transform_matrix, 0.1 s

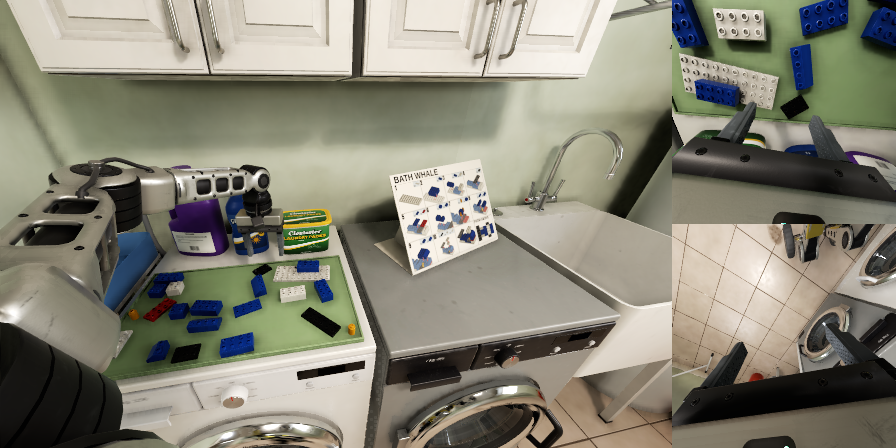R 279 -292 1087, 0 0 -100, 0 100 0, 110. L 454 542 940, 0 0 -100, -61 79 0, 74. Base. Head 36 29. Camera 114 54 1333, 71 52 -48, 59 -81 0
right matrix: -1.000 0.002 0.000 0.279 0.002 1.000 0.001 -0.292 0.000 0.001 -1.000 1.087; gripper: 0.110
left matrix: -0.794 -0.608 0.001 0.454 -0.608 0.794 -0.002 0.542 0.001 -0.002 -1.000 0.940; gripper: 0.074
base: 0.000 0.000 0.000
head: 0.628 0.499

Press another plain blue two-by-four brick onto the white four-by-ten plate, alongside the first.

left matrix: -0.792 -0.611 -0.001 0.417 -0.611 0.792 -0.002 0.582 0.003 -0.001 -1.000 0.940
head: 0.627 0.499
